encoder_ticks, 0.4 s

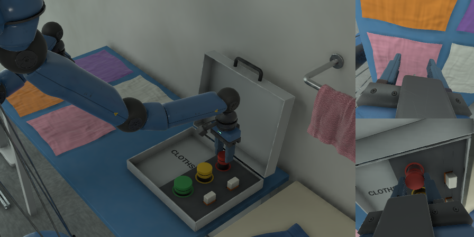R joints 11 37 52 0 -88 -11, 634 -319 90, 1 0 -100, 0 -100 0, 40. L joints 22 -7 119 0 -112 68, 358 329 122, 0 -1 -100, 100 0 0, 60. Torso joints 740. Base. Camera -221 -1235 1198, 46 64 -61, 81 -58 0
2169,2464,2642,2048,1044,1927,40,2300,1971,3401,2051,769,2820,60,740,0,0,2048

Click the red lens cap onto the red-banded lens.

2168,2457,2666,2048,1025,1928,1,2301,1970,3403,2052,768,2819,60,740,0,0,2048
